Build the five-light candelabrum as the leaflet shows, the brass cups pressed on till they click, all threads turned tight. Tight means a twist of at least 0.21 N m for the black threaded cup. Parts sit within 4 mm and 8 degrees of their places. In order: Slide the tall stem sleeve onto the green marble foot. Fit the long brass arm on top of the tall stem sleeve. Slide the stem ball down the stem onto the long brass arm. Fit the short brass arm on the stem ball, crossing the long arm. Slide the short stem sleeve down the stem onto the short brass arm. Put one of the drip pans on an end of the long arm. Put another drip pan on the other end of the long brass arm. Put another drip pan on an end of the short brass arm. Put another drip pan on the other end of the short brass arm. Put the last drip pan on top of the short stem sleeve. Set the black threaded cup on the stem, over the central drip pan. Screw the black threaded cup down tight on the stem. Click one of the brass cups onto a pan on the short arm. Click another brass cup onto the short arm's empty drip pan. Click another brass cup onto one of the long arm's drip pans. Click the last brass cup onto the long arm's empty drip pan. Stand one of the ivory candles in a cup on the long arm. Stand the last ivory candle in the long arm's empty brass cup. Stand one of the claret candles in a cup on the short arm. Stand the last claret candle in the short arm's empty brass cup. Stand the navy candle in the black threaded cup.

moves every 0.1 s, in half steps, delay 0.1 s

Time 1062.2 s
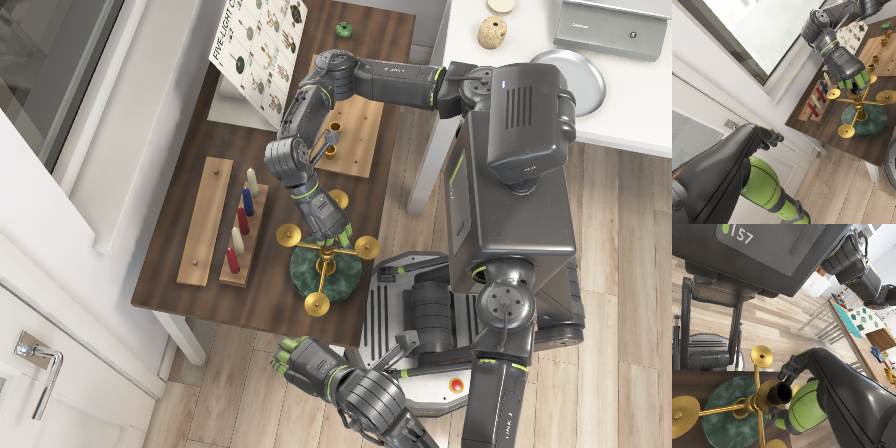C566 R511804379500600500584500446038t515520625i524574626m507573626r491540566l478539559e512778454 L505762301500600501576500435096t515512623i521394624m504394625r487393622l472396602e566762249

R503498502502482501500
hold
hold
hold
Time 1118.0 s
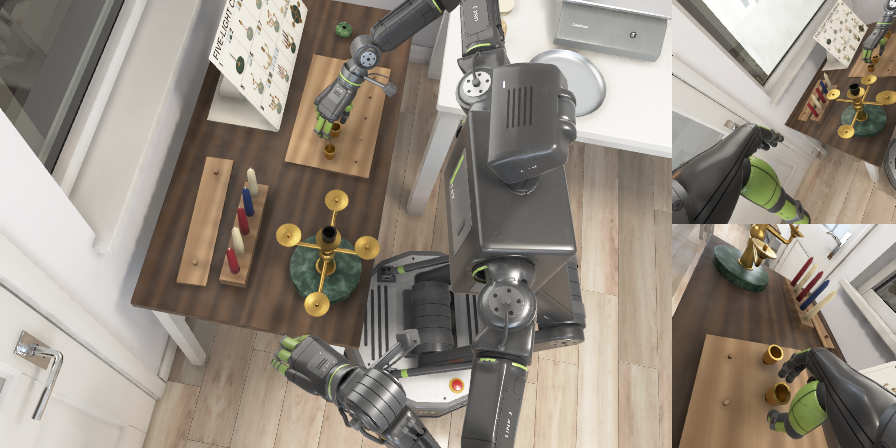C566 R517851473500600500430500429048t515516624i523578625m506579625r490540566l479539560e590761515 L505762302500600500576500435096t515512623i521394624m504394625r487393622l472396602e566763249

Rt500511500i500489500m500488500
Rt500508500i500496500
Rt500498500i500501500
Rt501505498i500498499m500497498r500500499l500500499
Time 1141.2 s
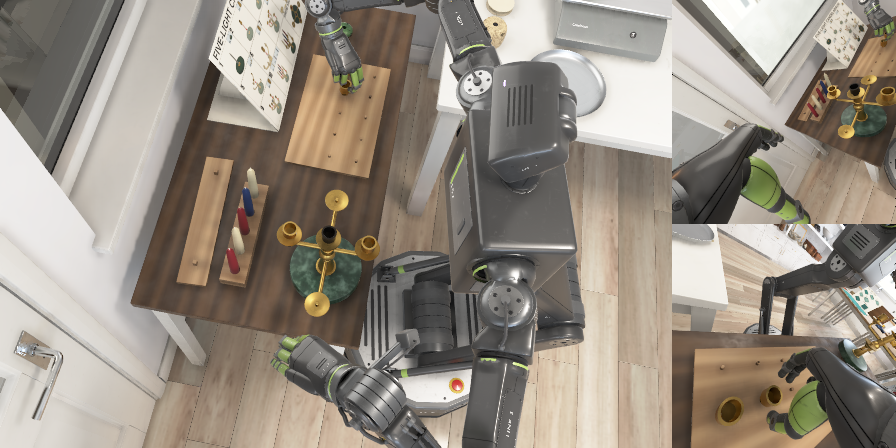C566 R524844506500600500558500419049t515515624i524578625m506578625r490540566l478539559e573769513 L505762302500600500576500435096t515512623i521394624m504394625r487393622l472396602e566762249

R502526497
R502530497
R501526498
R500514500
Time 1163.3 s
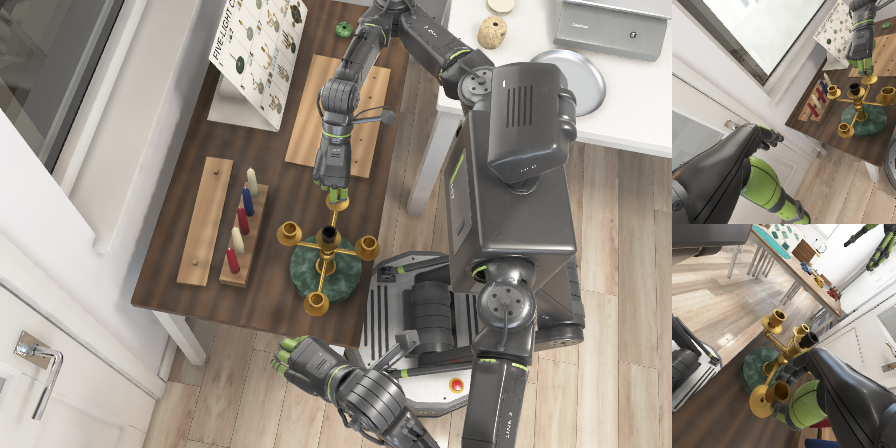C566 R516814409501600499492499400021t515528624i524566626m506563625r490542556l478541551e546776502 L505762301500600501576500435096t515512623i521394624m504394625r487393622l472396602e566762249

R500512503
R502508501
R502508501t502520494i498486496r500501500
R502512501
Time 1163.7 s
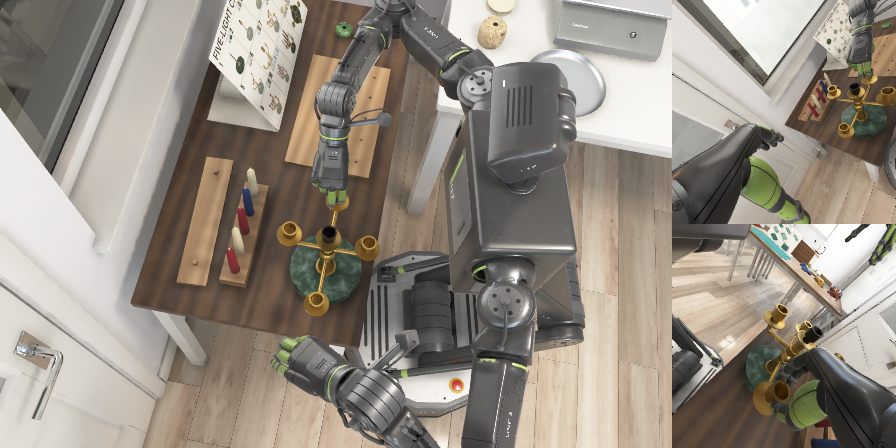C566 R516818410503600499492499400021t515528624i524566626m506563625r490542556l478541551e547777502 L505762301500600501576500435096t515512623i521394624m504394625r487393622l472396602e566762249

R502512501
R502508501
R503506502
hold
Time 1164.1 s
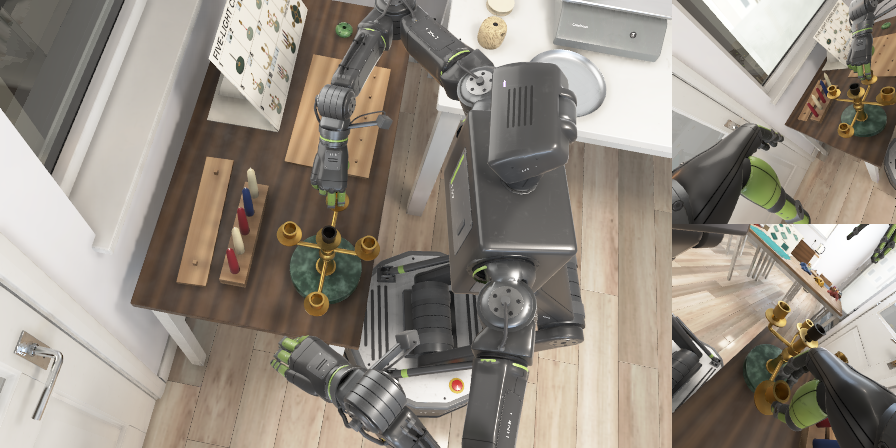C566 R516820410502600498492498400021t514528624i524566626m506563625r490543556l478541551e547778502 L505762301500600501576500435096t515512623i521394624m504394625r487393622l472396602e566762249

hold
R502508501t504524492i497484495m500490496
R502512501t506538483i496477491m500483492r500500501l500500501
R503516502t507545477i496473489m499480490
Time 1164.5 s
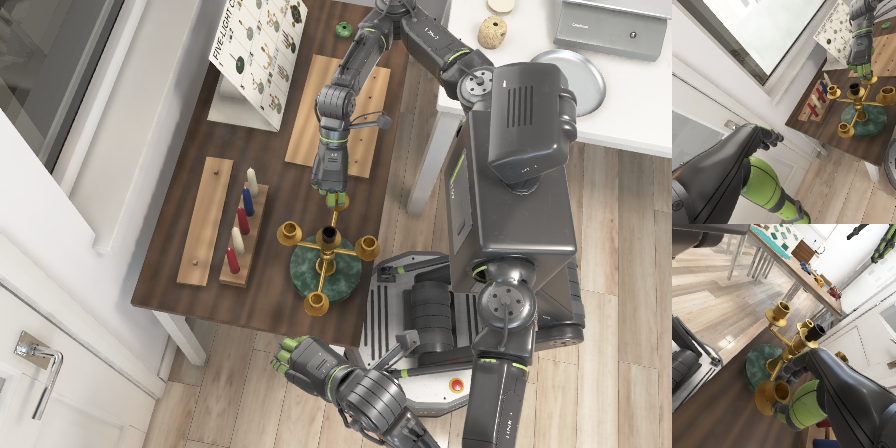C566 R516820409502600498492498400021t514528624i524565626m506563625r490543556l478541551e547778502 L505762301500600501576500435096t515512623i521394624m504394625r487393622l472396602e566762249

R503520502t507545476i496472488m499480490
R503524502r500500499l501500500
R505524504t513541479i490473488m499480490
R508524506
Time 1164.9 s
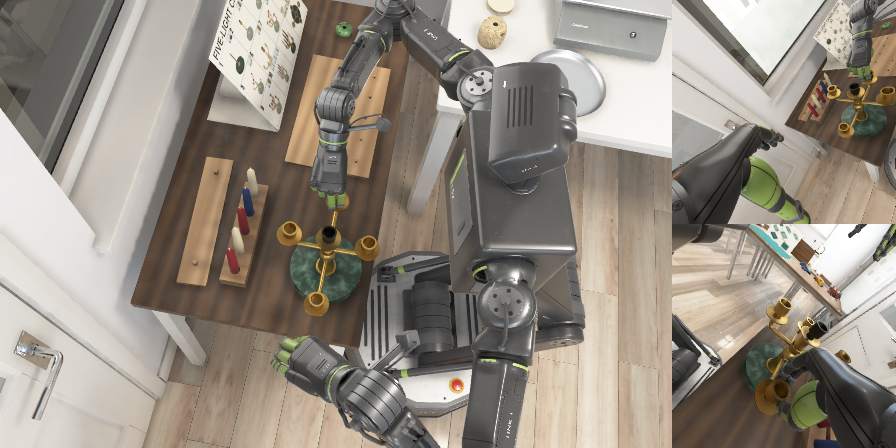C566 R515822409501600498492498400015t507533622i521565625m509561624r490543557l478541552e547779502 L505762301500600501576500435096t515512623i521394624m504394625r487393622l472396602e566762249

R507526508t517540479
R508518509t509526484i496477491m496486493
R512512511m495484492
Rm496482491
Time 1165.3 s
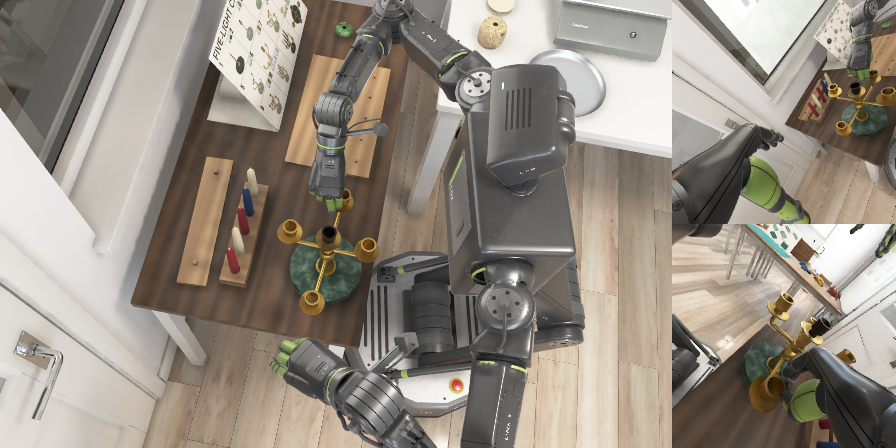C566 R515826408502600498492498400000t515552617i525554623m507557623r490543556l478541551e548781502 L505762301500600501576500435096t515512623i521394624m504394625r487393622l472396602e566762249

Rt505524484i493483492m497480490
Rt505525484i493483492
Rt505526483i493482492m497480490
Rt504522485i493480491
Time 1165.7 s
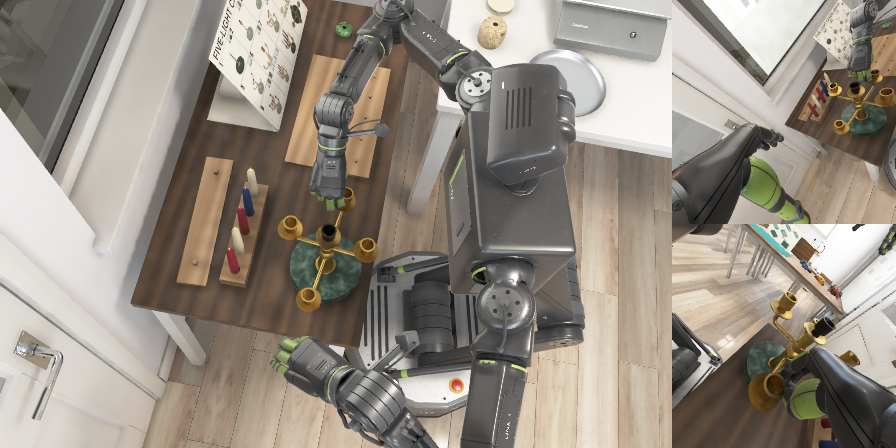C566 R516826409502600498491498400000t516556616i524553624m505549621r490543556l478541551e548780502 L505762301500600501576500434096t515512623i521394624m504394625r487393622l472396602e566762249

Rt505522485i495478489m499486492
hold
Rt505523484i494478489m499485492
hold
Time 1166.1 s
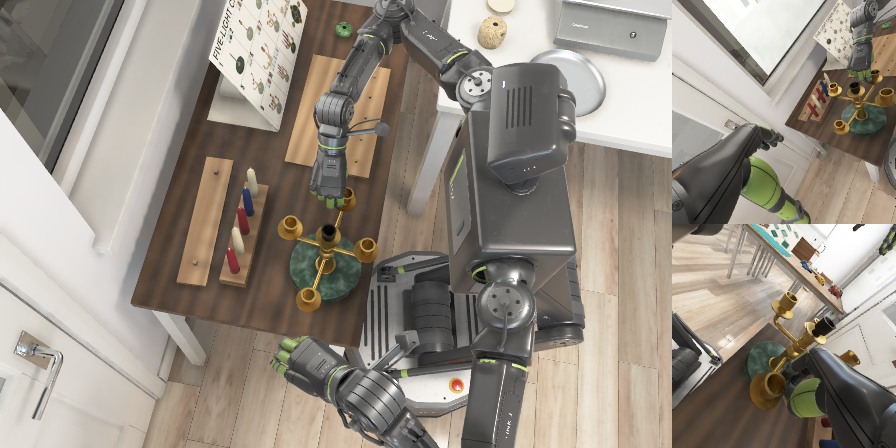C566 R516826409502600498491498400000t516556617i524553625m506548622r490543556l478541551e548780502 L505762301500600501576500435096t515512623i521394624m504394625r487393622l472396602e566762249

hold
R499492502i494477489m499486491
R492482497t503514491i496485493m500493495r500500501l500500501
R491472498t500488503i499504499m501512501r500499504l501498503
R494464501t498464507i500522501m501525503r500498508l500499505
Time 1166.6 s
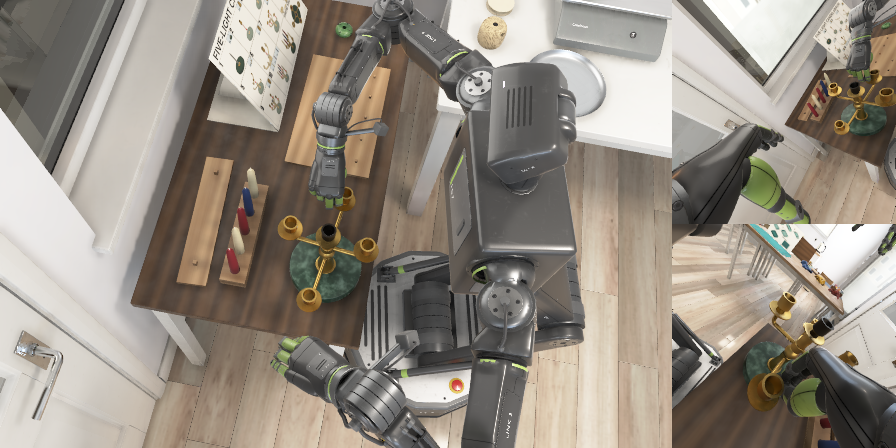C566 R514824409502600499492499400000t518555617i525553625m507548622r490542557l478541552e546780501 L505762301500600501576500435096t515512623i521394624m504394625r487393622l472396602e566762249

R497454500t497460508i499523501m501527504r500499505l501498507
R503446500500498500500t497466506i500518500m501522503l500499505
R504456501500486500500i499508500m499510501r500500502
R506470502500474500500t500496500i499503500
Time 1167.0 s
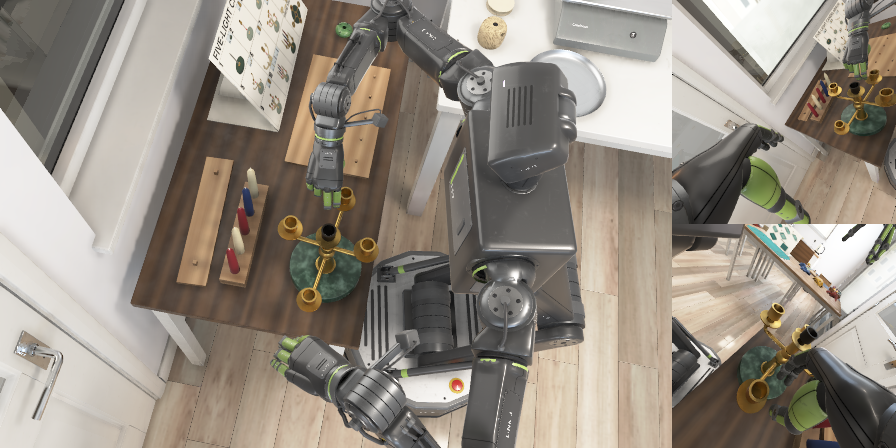C566 R514814409502600499494499400043t515518625i525577625m508575625r490541563l479539559e544777500 L505762301500600501576500435096t515512623i521394624m504394625r487393622l472396602e566762249

R508478503499466502500r500500502
R510484503499464502500r500500502
R512486504502464501500
R513488502502462501500r500499501e479492487
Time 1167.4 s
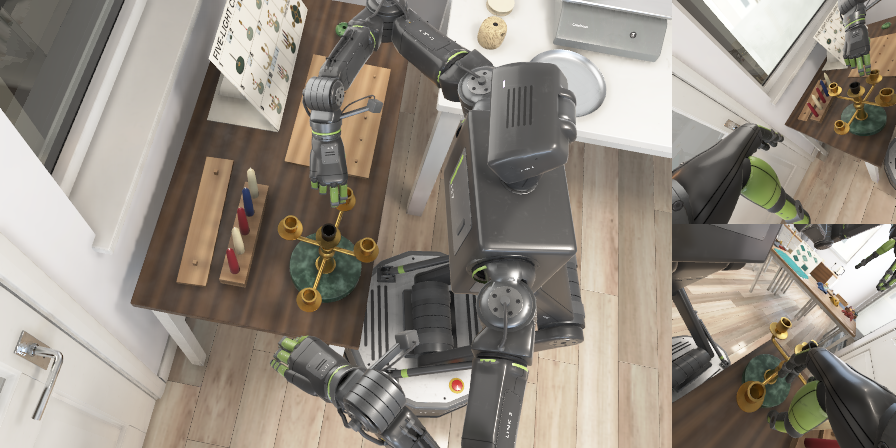C566 R515810409502600498516498401048t515515625i524578626m506578625r490541565l478539559e541776498 L505762301500600501576500435096t515512623i521394624m504394625r487393622l472396602e566762249

R515492503502462501500e481496486
R516496505502464501500e484500488
R516500505499464502500
R516504505499464502500
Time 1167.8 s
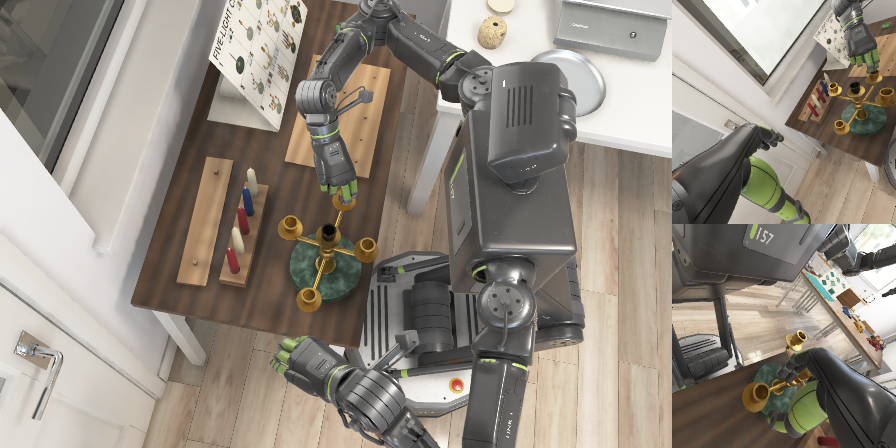C566 R518809409501600500546499411048t515515625i524578626m506578625r490540566l478539559e536776494 L505762301500600501576500435096t515512623i521394624m504394625r487393622l472396602e567762249

R515508503502464501500
R512512504502466501500
R510518503500474500500
R508524503500484500500
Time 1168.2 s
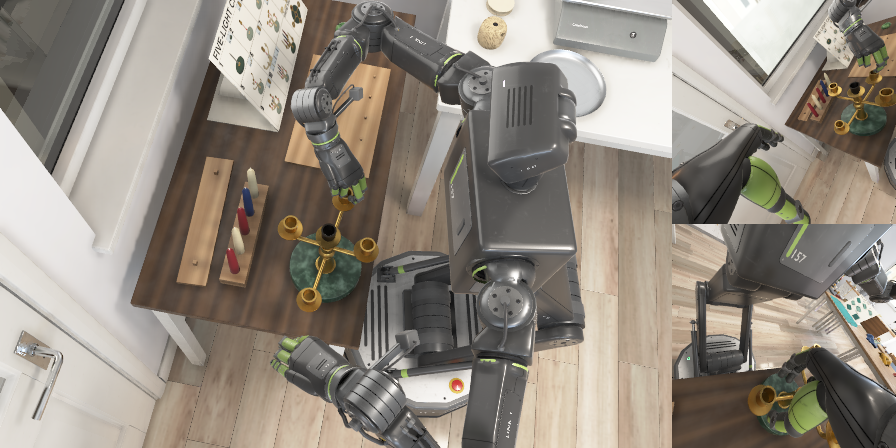C566 R521811410500600500567500426048t515515625i524578626m506578625r490540566l478539559e533778491 L505762301500600501576500435096t515512623i521394624m504394625r487393622l472396602e566762249

R505516504500492500500
R503506502
R502500501
hold
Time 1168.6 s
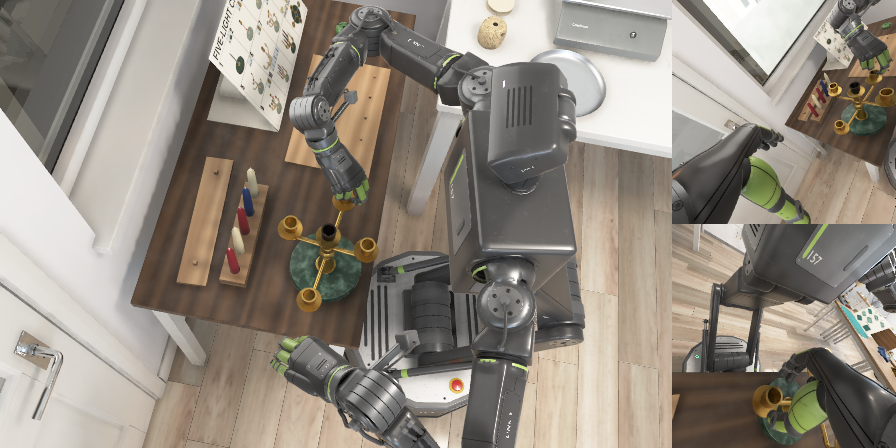C566 R521814410500600500571500430048t515515625i524578626m506578625r490540566l478539559e533779491 L505762301500600501576500435096t515512623i521394624m504394625r487393622l472396602e566762249

hold
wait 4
R502512501
R499526502
R499530502
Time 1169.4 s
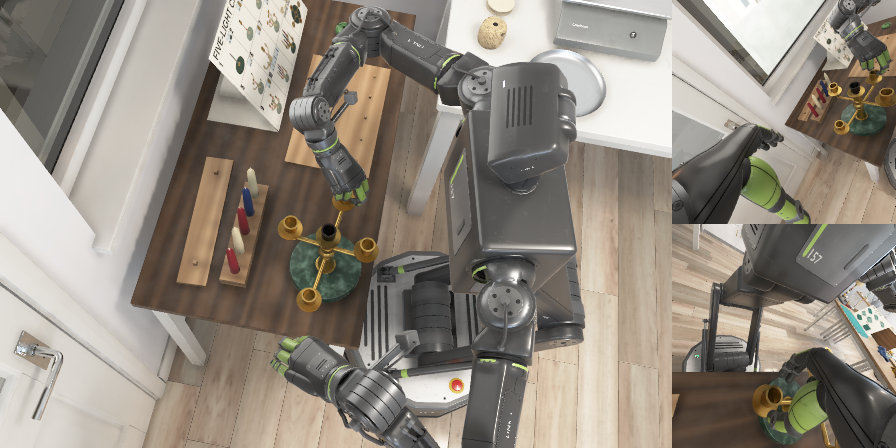C566 R521815410500600500571500430048t515515625i524578626m506578625r490540566l478539559e533780490 L505762301500600501576500435096t515512623i521394624m504394625r487393622l472396602e566762249

R502528501
R502516501
hold
hold
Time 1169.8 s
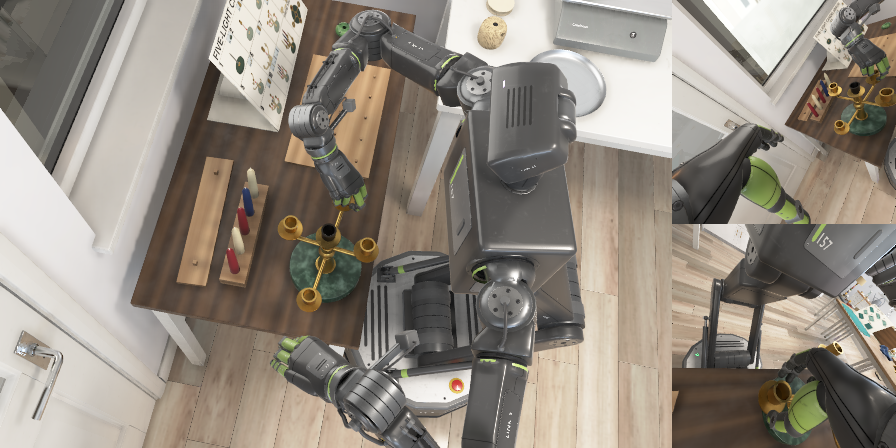C566 R521821410500600500571500430048t515515625i524578626m506578625r490540566l478539559e534782490 L505762301500600501576500435096t515512623i521394624m504394625r487393622l472396602e566762249

Rt500507500i500493500m500494500
Rt500513500i500487500m500488500
Rt500512500i500487500m500488500
Rt500511500i500493500m500489500
Rt500505500i500499500m500494500
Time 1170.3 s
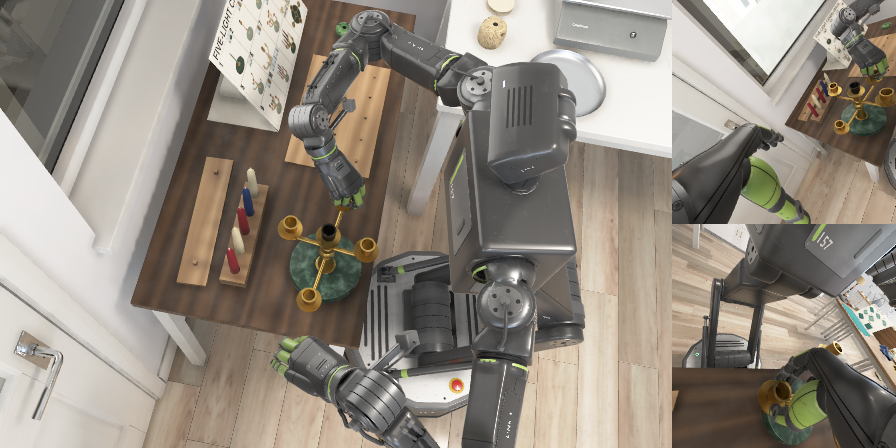C566 R521821410500600500571500430025t515527625i524567626m506567626r490540566l478539559e534782490 L505762301500600501576500435096t515512623i521394624m504394625r487393622l472396602e566762249

Rt501505498i499495498m500498498r500500499
Rt501514495i499490497m499494496r500500497l501501498
Rt502516494i499489497m499493496
Rt502516495r500500497l501501497
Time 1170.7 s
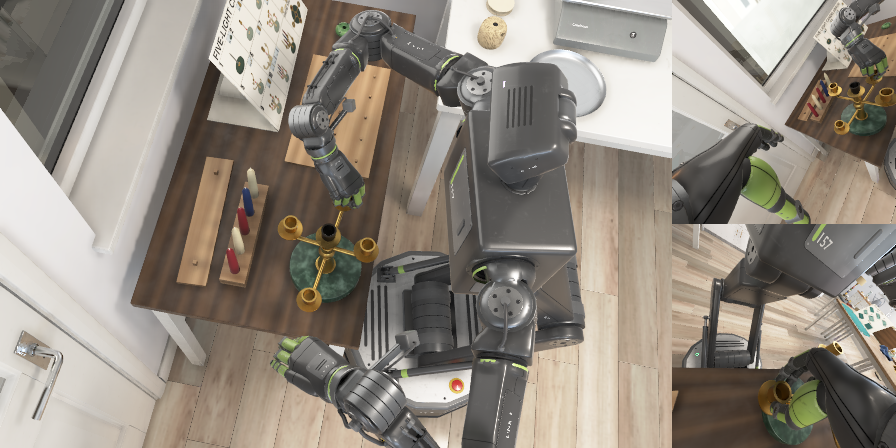C566 R521821410500600500571500430023t515528624i524566626m506566625r490540564l479540558e534782490 L505762301500600501576500435096t515512623i521394624m504394625r487393622l472396602e566762249

Rt502516495i498489497m500492497r500500497
Rt502517495r500500497l500500498
Rr500500497l500500498
Rr500500497l500500498
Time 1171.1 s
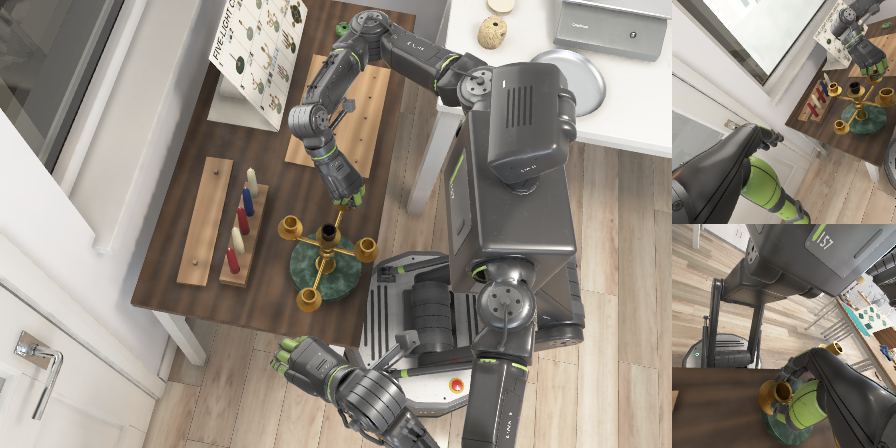C566 R521821410500600500571500430022t515528624i524566626m506565625r490540561l479540555e534782490 L505762301500600501576500435096t515512623i521394624m504394625r487393622l472396602e566762249

Rt502518495i498489497m500491497l500501498
Ri498488497r500501498l500501498
R503496502t502519494r500501498l500501498
Rl500501498
Rt503520494r500501499
hold
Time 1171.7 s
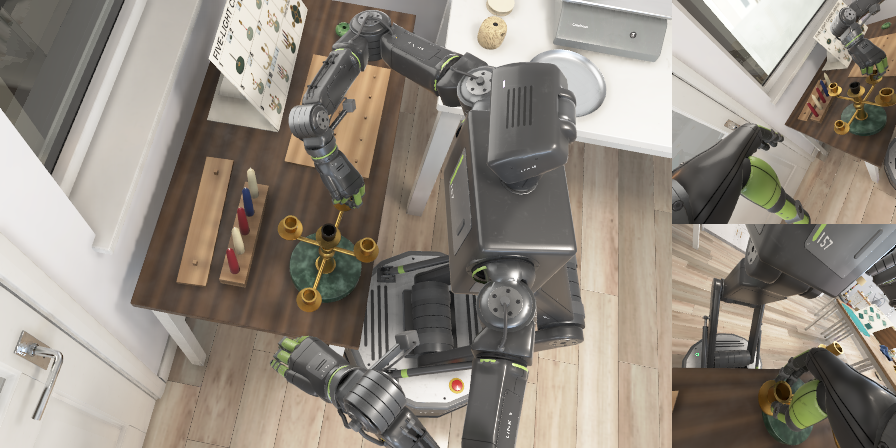C566 R521821410500600500571500430022t515528624i524566626m506565625r490542557l478542551e534782490 L505762301500600501576500435096t515512623i521394624m504394625r487393622l472396602e566762249

Rt503521493i498488496m500490496r499501499
Ri498487496r499501499
R500496503t503522493r499501499
R499496504r500501499
R495496506
R492496507
R492496507
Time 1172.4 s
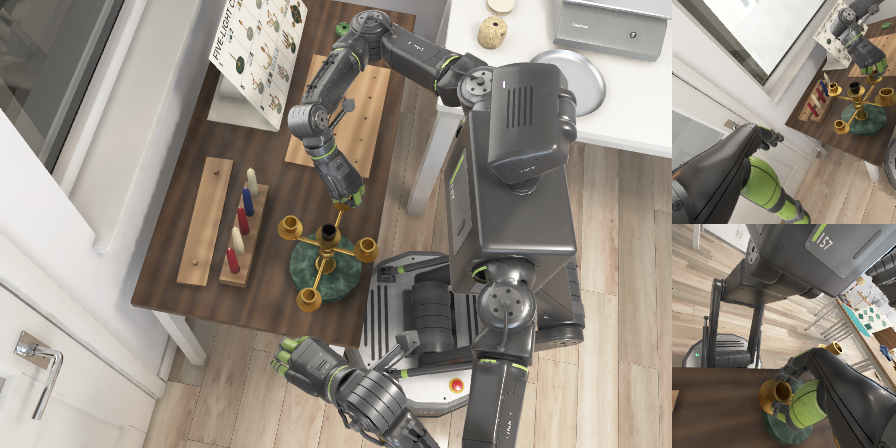C566 R520821410500600500571499430022t515529624i525566626m507566625r490543556l478542551e534782490 L505762301500600501576500435096t515512623i521394624m504394625r487393622l472396602e566762249

R491496506
R490496507502496501500
R488496509500488503500
R490498507500486503500i497484495m499488495
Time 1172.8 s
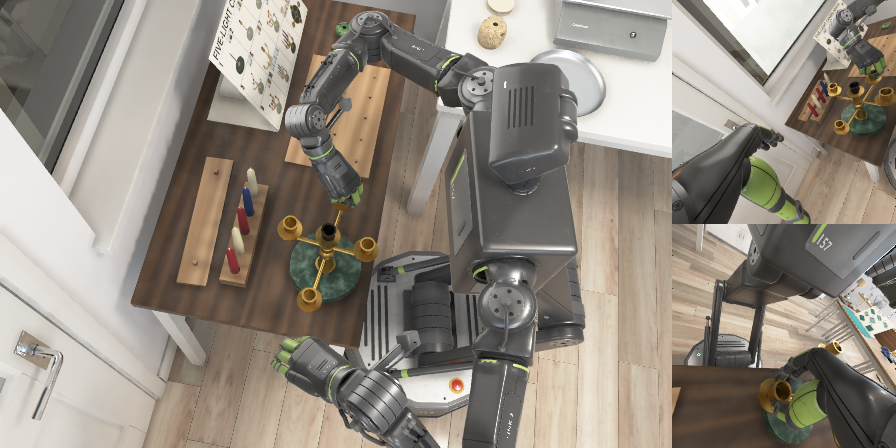C566 R519821411501600499574499433022t515530624i525567626m507566625r490543556l478542551e533783489 L505762301500600501576500435096t515512623i521394624m504394625r487393622l472396602e566762249

hold
hold
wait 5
R494496505
hold
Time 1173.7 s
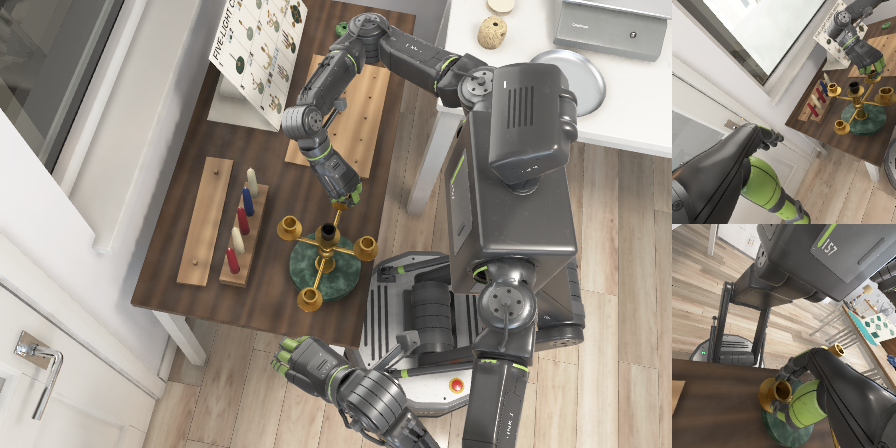C566 R519821411501600500577499436022t516530624i525567626m506566625r490543556l478542551e532783489 L505762301500600501576500435096t515512623i521394624m504394625r487393622l472396602e566762249

R491496506t501520493m500488496
R491496506
R491496506
R491498506
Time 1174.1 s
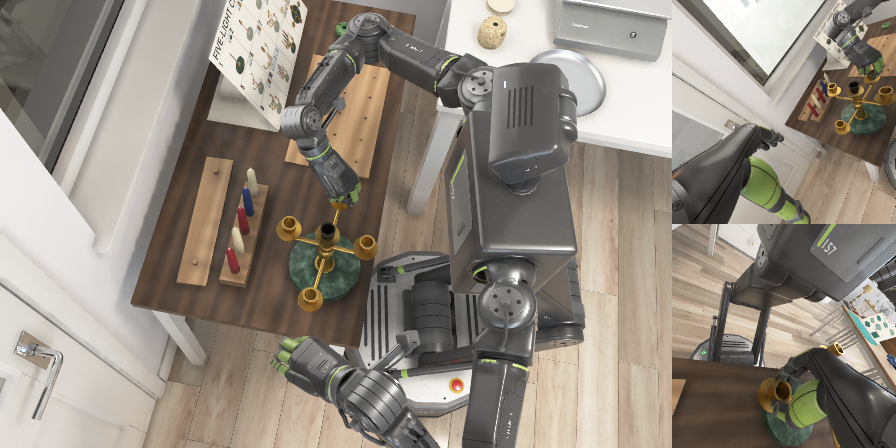C566 R518821411501600500577499436022t516530624i525567626m506566625r490543556l478542551e532783488 L505762301500600501576500435096t515512623i521394624m504394625r487393622l472396602e566762249

R491498506500492503500
R491496506500486503500
R492496504502490501500
R494498505
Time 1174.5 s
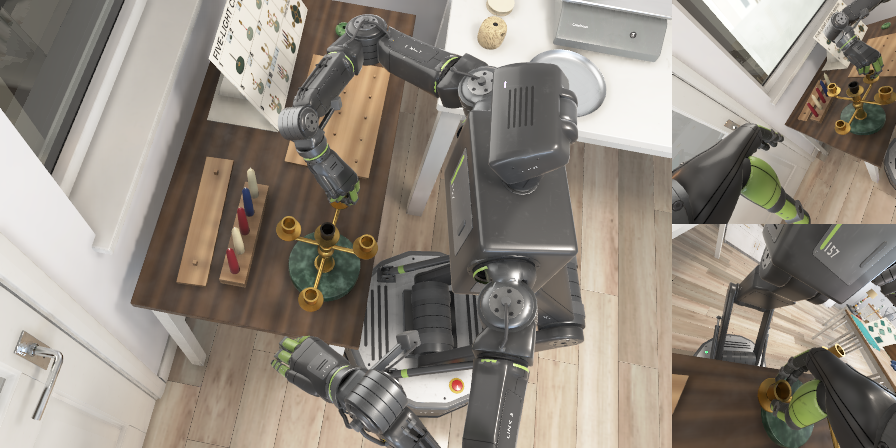C566 R517821411500600499581499441022t516530624i525567626m506566625r490543556l478542551e531783487 L505762301500600501576500435096t515512623i521394624m504394625r487393622l472396602e566762249

hold
Rt499520493
hold
hold
hold
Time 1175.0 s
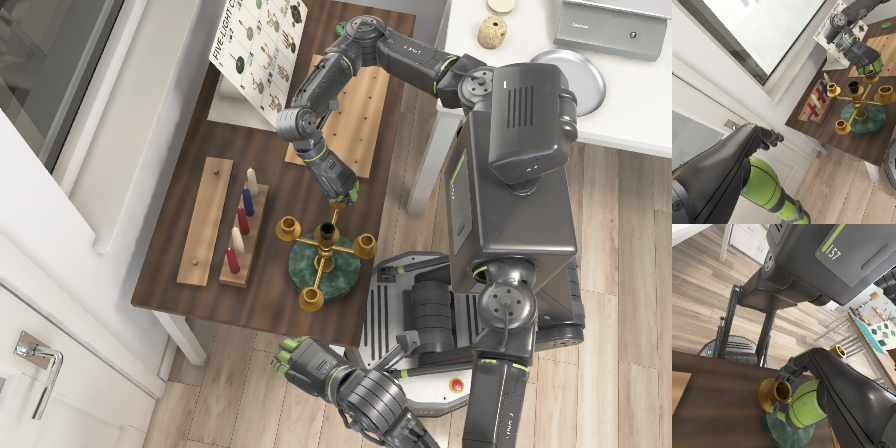C566 R517821411501600500581499441022t516530624i524567626m506566625r490543556l478542551e530783487 L505762301500600501576500435096t515512623i521394624m504394625r487393622l472396602e566762249

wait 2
R494496505
hold
R492498504
R492498504
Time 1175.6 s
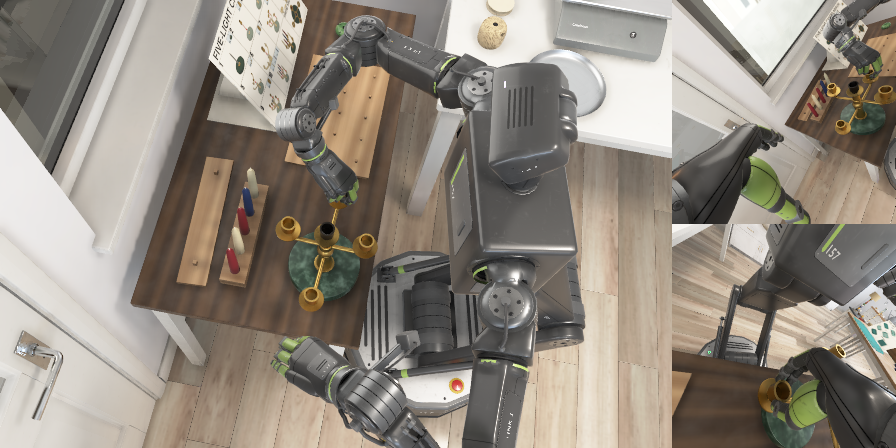C566 R517821411501600500581499441022t515530624i524567626m506566626r490543556l478542551e530783487 L505762301500600501576500435096t515512623i521394624m504394625r487393622l472396602e566762249

R491496506
R491496506500500503500
R491498506500492503500
R491498506500486503500
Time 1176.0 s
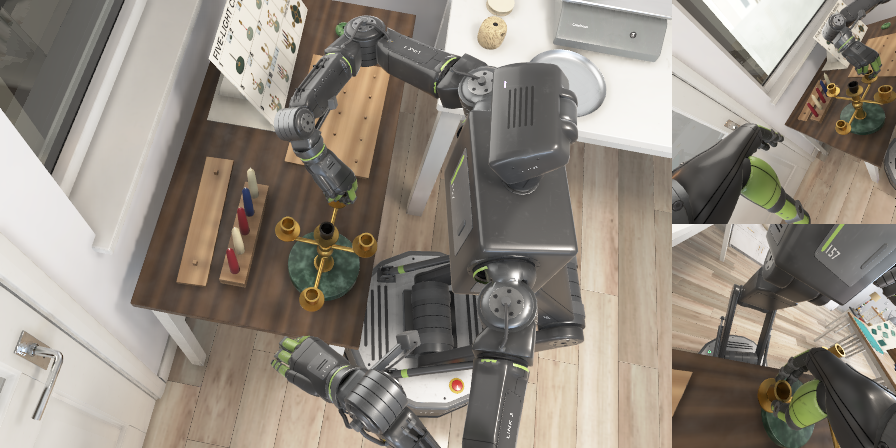C566 R516821412501600500581499442022t515530624i525567626m506566626r490543556l478542551e530783487 L505762301500600501576500435096t515512623i521394624m504394625r487393622l472396602e566762249

hold
hold
R495496504
hold
hold
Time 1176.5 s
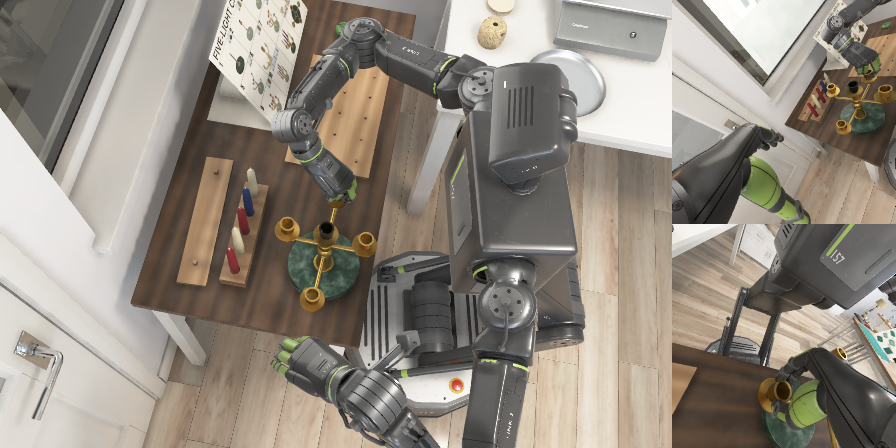C566 R516821412501600500585499447022t515530624i525567626m506566626r490543556l478542551e529783485 L505762301500600501576500435096t515512623i521394624m504394625r487393622l472396602e566762249

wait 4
R495498504
R492498504
hold
R491496506
R489496504
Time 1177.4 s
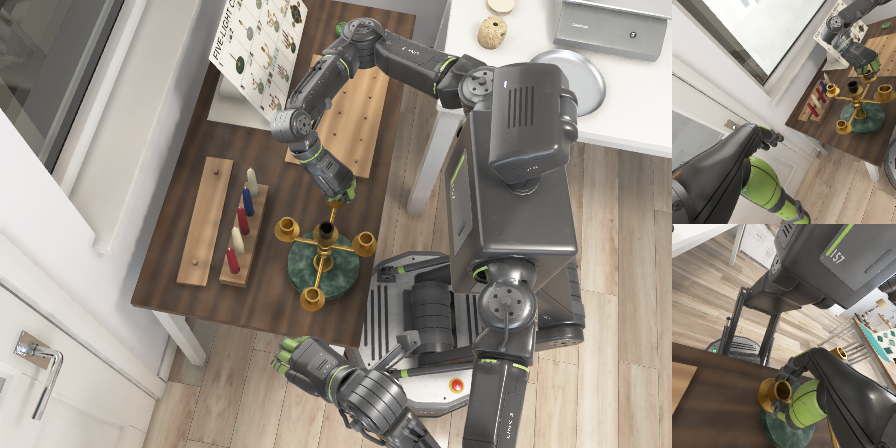C566 R515821412501600500585499447022t515530624i525567626m506566626r490543556l478542551e529783485 L505762301500600501576500435096t515512623i521394624m504394625r487393622l472396602e566762249

R489498504500498503500
R492498504500492503500t501519494m499487495
R492496504500488503500e490490493
R492496504500490503500
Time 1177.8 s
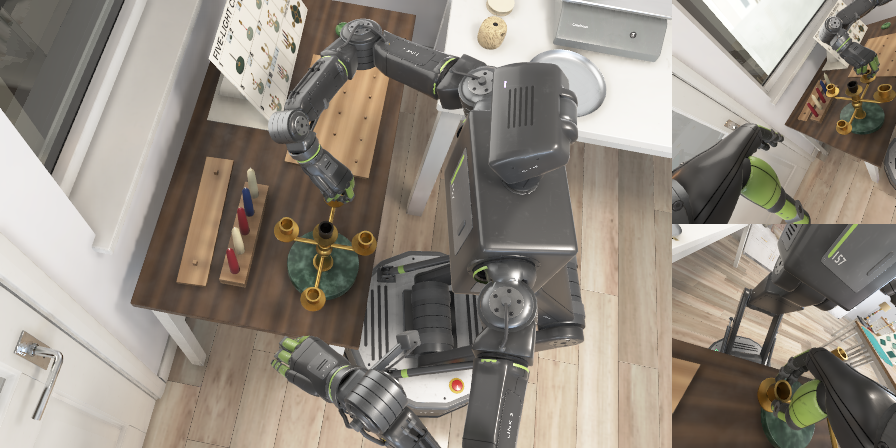C566 R514821412501600500588499452022t515529624i524567626m506566626r490543556l478542551e528782484 L505762301500600501576500435096t515512623i521394624m504394625r487393622l472396602e566762249

hold
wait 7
R495498504
R492498504
hold
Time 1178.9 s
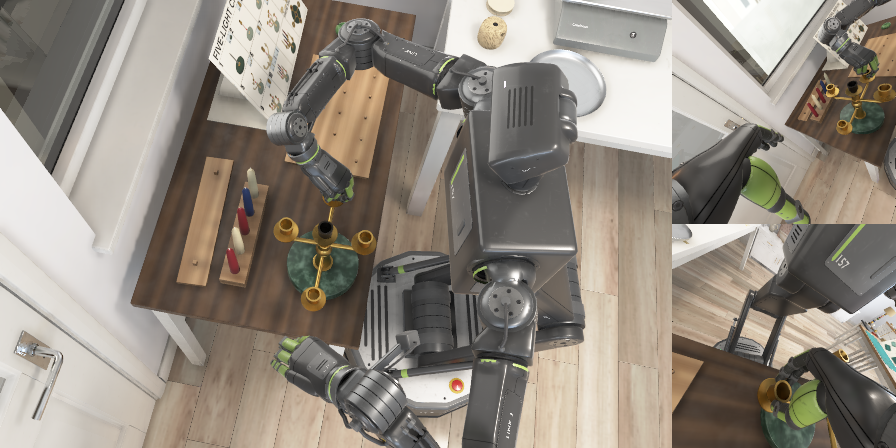C566 R514821412501600500588499453022t515529624i524567626m506566626r490543556l478542551e527782483 L505762301500600501576500435096t515512623i521394624m504394625r487393622l472396602e566762249

R490496503
R489498504
R489498504
R490496503500494503500
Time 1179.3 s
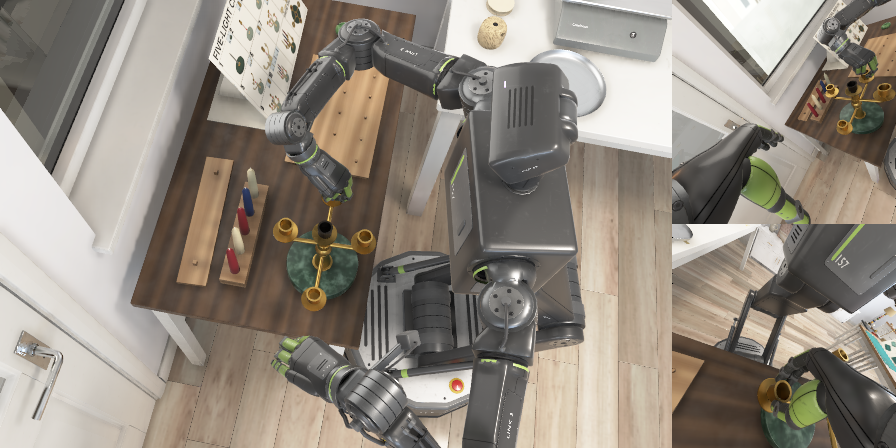C566 R513821413501600500589499454022t515529624i524567626m506566626r490543556l478542551e527782483 L505762301500600501576500435096t515512623i521394624m504394625r487393622l472396602e566762249

R490496503500486503500
hold
hold
hold
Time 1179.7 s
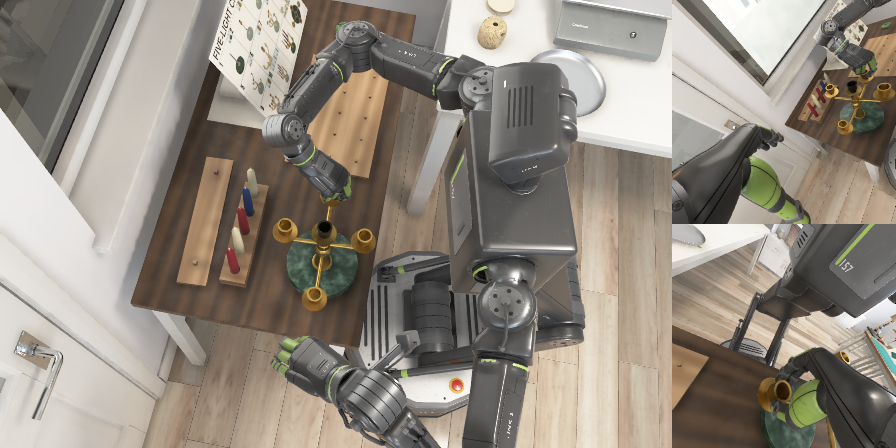C566 R513821413501600500591499459022t515529624i524567626m506565625r490543556l478542551e526782482 L505762301500600501576500435096t515512623i521394624m504394625r487393622l472396602e566762249

hold
hold
Rt499520493
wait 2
R496500502
R496504502
R495508504
R495512504
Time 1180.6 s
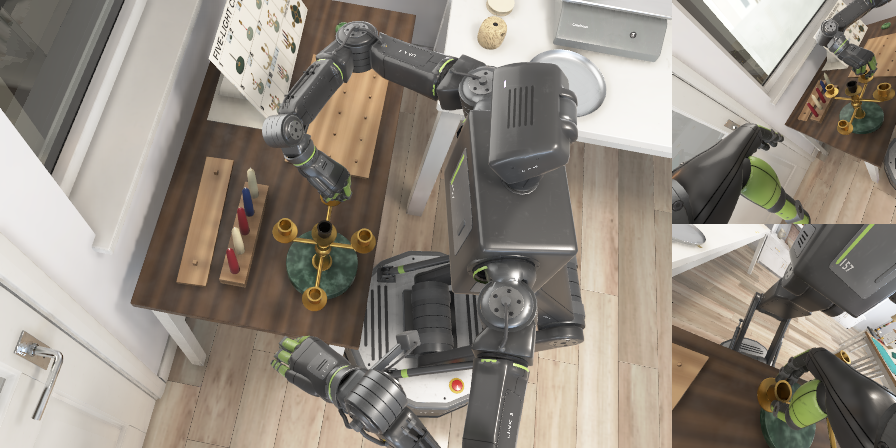C566 R513821412501600500591499459021t515529624i524566626m506565625r490543556l478542551e526782482 L505762301500600501576500435096t515512623i521394624m504394625r487393622l472396602e566762249

R495514504
R492514504
hold
R492512504
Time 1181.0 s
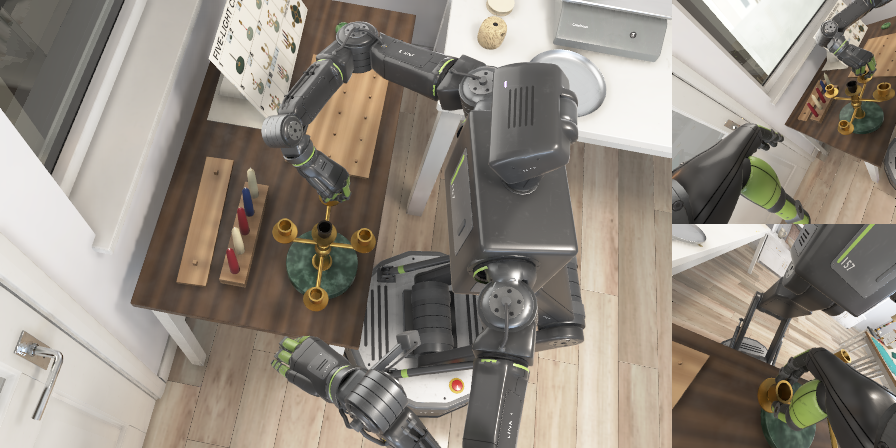C566 R512822413500600500591500459021t514529624i524566625m506565625r490543556l478542551e526782482 L505762301500600501576500435096t515512623i521394624m504394625r487393622l472396602e566762249

R489512504
R488512503
hold
Rt503521493i498487497m500489496
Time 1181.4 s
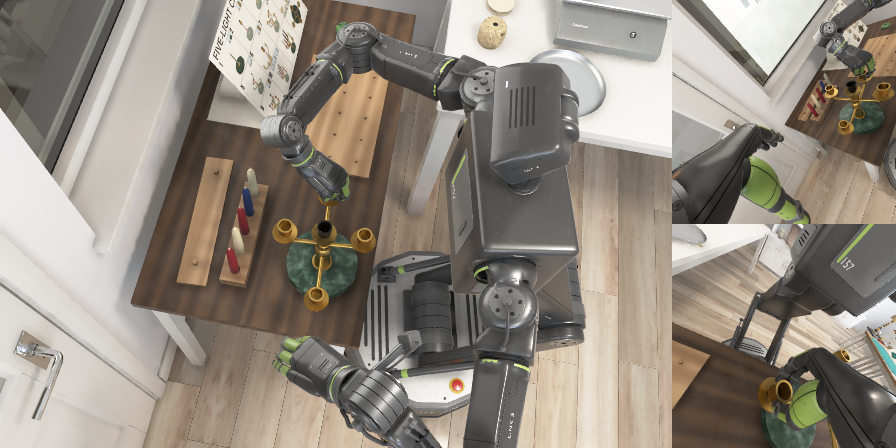C566 R512822413501600500591499459021t514530624i525566625m506566625r490543556l478542551e526782481 L506762301500600501576500435096t515512623i521394624m504394625r487393622l472396602e566762249

hold
hold
Ri497485496
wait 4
R490512503
R488512503
R486512505
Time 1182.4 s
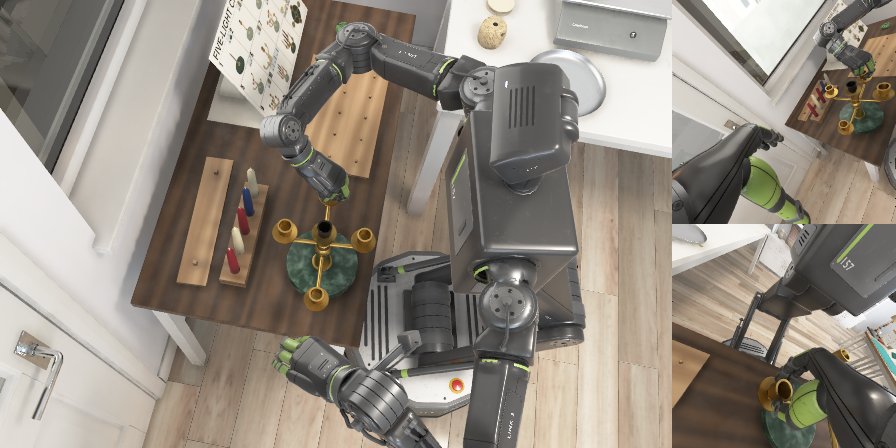C566 R511822413501600500591499460021t515531624i525567626m506567625r490543556l478542551e526782481 L506762301500600501576500435096t515512623i521394624m504394625r487393622l472396602e566762249

R485512504
R484512505
R484512505
hold
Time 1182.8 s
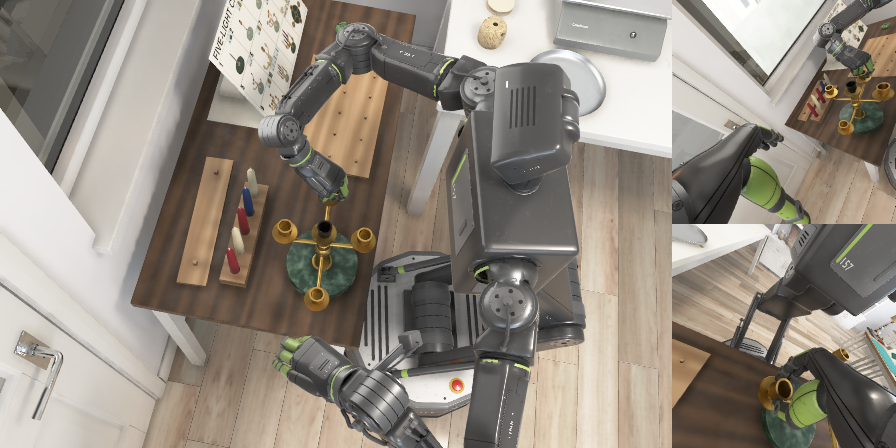C566 R510822413501600500592499460021t515532623i526568626m506568625r490543556l478542551e525782481 L506762301500600501576500435096t515512623i521394624m504394625r487393622l472396602e566762249

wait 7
R488512503
hold
R486512505
R485512504
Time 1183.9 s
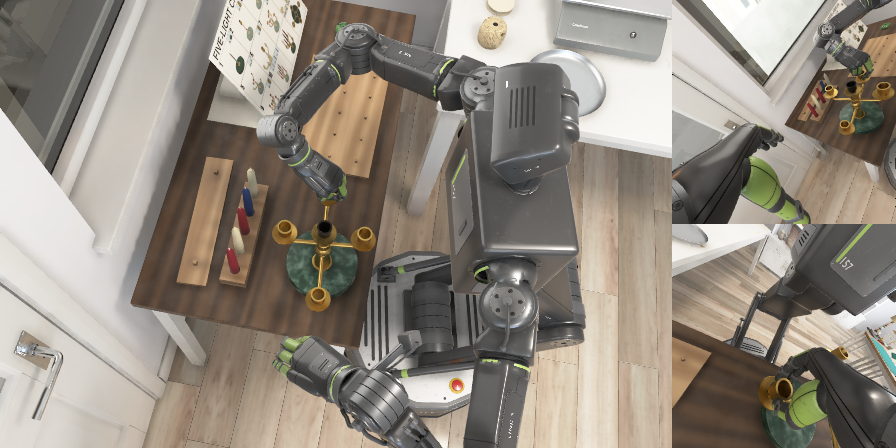C566 R510822413501600500592499460021t515532623i526569626m506568625r490543556l478542551e525782480 L506762301500600501576500435096t515512623i521394624m504394625r487393622l472396602e566762249

hold
R488512503
R492512504
R495512504
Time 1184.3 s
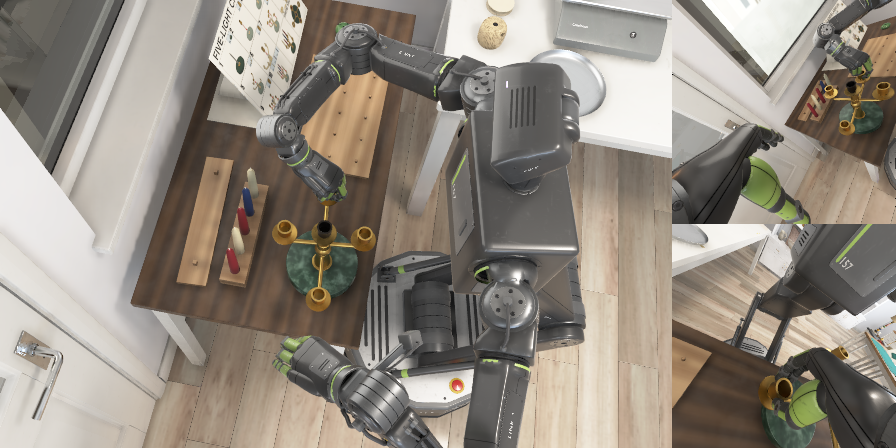C566 R510822413501600500592499460021t515532623i526569626m506568625r490543556l478542551e525782480 L506762301500600501576500435096t515512623i521394624m504394625r487393622l472396602e566762249

R498514503
R500514503
R502514504
hold
